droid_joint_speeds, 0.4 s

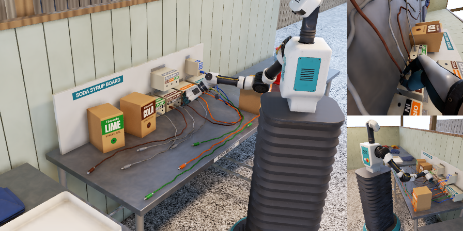R joints 18 33 70 63 -46 -98, 567 -459 61, 57 -34 -75, 51 86 0, 3, tips 15 34 124, 16 60 125, 7 45 62, -10 43 56, -22 42 51. Torso joints 432. Base. Camera 319 1708 1053, 13 -89 -44, -99 -15 1

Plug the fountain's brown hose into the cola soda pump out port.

[0.08, -0.01, -0.11, 0.04, -0.02, -0.07, 1.00, 0.000, 0.000, 0.000, 0.000, 0.000, 0.000, 0.000, 0.000, 0.000, 0.000, 0.000, 0.000, 0.000, 0.000, 0.000, 0.000, 0.000, 0.000, 0.000]
